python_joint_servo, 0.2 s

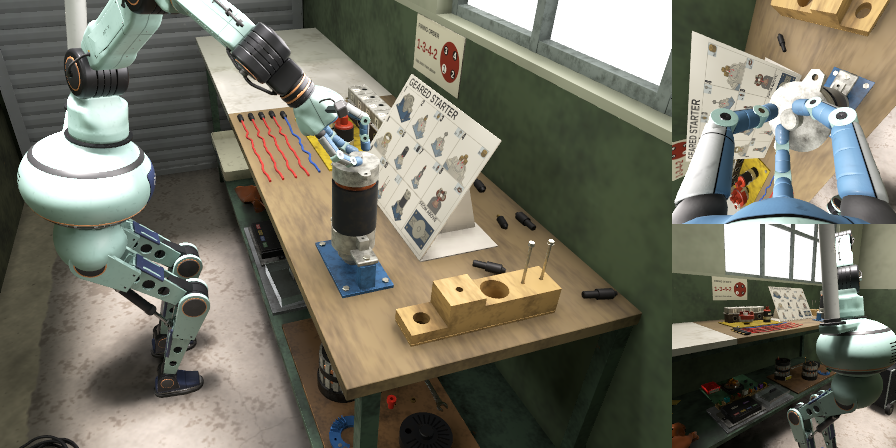R joints 65 41 60 50 55 106, 428 -597 1047, 65 -14 -75, -74 14 -66, 22, tips 0 -16 144, 19 8 146, -18 8 145. Torso joints 216. Base. Camera 81 -1484 1509, 27 79 -55, 95 -32 0
arm.servo_j([1.127, 0.719, 1.050, 0.880, 0.962, 1.851])
arm.gripper.move(0.022)
arm.move_thumb(0.000, -0.016, 0.144)
arm.move_index(0.019, 0.008, 0.146)
arm.move_middle(-0.018, 0.008, 0.145)
torso.move(0.216)
base.move(0.000, 0.000, 0.000)

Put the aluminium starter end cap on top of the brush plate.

arm.servo_j([1.126, 0.719, 1.069, 0.891, 0.949, 1.833])
arm.gripper.move(0.007)
arm.move_thumb(0.000, -0.017, 0.144)
arm.move_index(0.011, 0.006, 0.143)
arm.move_middle(-0.011, 0.007, 0.143)
